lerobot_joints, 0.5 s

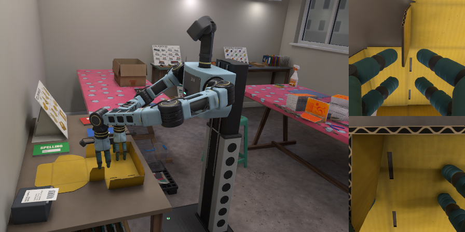R joints 46 23 -65 87 50 -91 -35, 460 -82 16, 0 0 -100, 0 100 0, 75, tips 19 -47 131, 19 45 131, -19 45 131, -19 -47 131. L joints 80 20 -94 59 -92 80 -51, 569 128 90, -4 -3 -100, 0 -100 3, 20, tips 19 18 131, 19 -18 131, -19 -18 131, -19 18 131. Torso joints 693. Base. Camera 703 1252 729, -36 -87 -34, -93 36 6
{"right_j1.pos": 46.0, "right_j2.pos": 22.7, "right_j3.pos": -65.2, "right_j4.pos": 86.8, "right_j5.pos": 50.1, "right_j6.pos": -91.3, "right_j7.pos": -35.2, "right_grip.pos": 68, "right_thumb_x.pos": 18.6, "right_thumb_y.pos": -46.7, "right_thumb_z.pos": 130.9, "right_index_x.pos": 18.6, "right_index_y.pos": 45.0, "right_index_z.pos": 130.6, "right_middle_x.pos": -18.6, "right_middle_y.pos": 44.8, "right_middle_z.pos": 130.7, "right_ring_x.pos": -18.6, "right_ring_y.pos": -46.6, "right_ring_z.pos": 130.8, "left_j1.pos": 79.7, "left_j2.pos": 19.7, "left_j3.pos": -93.9, "left_j4.pos": 58.7, "left_j5.pos": -91.8, "left_j6.pos": 79.8, "left_j7.pos": -50.9, "left_grip.pos": 18, "left_thumb_x.pos": 18.6, "left_thumb_y.pos": 17.9, "left_thumb_z.pos": 131.1, "left_index_x.pos": 18.6, "left_index_y.pos": -17.8, "left_index_z.pos": 130.9, "left_middle_x.pos": -18.6, "left_middle_y.pos": -17.5, "left_middle_z.pos": 131.0, "left_ring_x.pos": -18.6, "left_ring_y.pos": 17.6, "left_ring_z.pos": 130.8, "t1.pos": 693.0, "forward.pos": 0.0, "left.pos": 0.0, "turn_left.pos": 0.0}

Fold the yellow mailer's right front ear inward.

{"right_j1.pos": 45.4, "right_j2.pos": 22.2, "right_j3.pos": -65.8, "right_j4.pos": 85.0, "right_j5.pos": 49.6, "right_j6.pos": -89.7, "right_j7.pos": -35.8, "right_grip.pos": 66, "right_thumb_x.pos": 18.6, "right_thumb_y.pos": -42.4, "right_thumb_z.pos": 132.0, "right_index_x.pos": 18.6, "right_index_y.pos": 46.9, "right_index_z.pos": 130.9, "right_middle_x.pos": -18.6, "right_middle_y.pos": 47.8, "right_middle_z.pos": 131.6, "right_ring_x.pos": -18.6, "right_ring_y.pos": -43.2, "right_ring_z.pos": 131.7, "left_j1.pos": 78.3, "left_j2.pos": 17.3, "left_j3.pos": -95.1, "left_j4.pos": 55.0, "left_j5.pos": -92.9, "left_j6.pos": 79.1, "left_j7.pos": -51.8, "left_grip.pos": 18, "left_thumb_x.pos": 18.6, "left_thumb_y.pos": 18.1, "left_thumb_z.pos": 131.2, "left_index_x.pos": 18.6, "left_index_y.pos": -18.1, "left_index_z.pos": 131.0, "left_middle_x.pos": -18.6, "left_middle_y.pos": -18.2, "left_middle_z.pos": 131.3, "left_ring_x.pos": -18.6, "left_ring_y.pos": 18.0, "left_ring_z.pos": 130.9, "t1.pos": 691.9, "forward.pos": 0.0, "left.pos": 0.1, "turn_left.pos": 0.0}
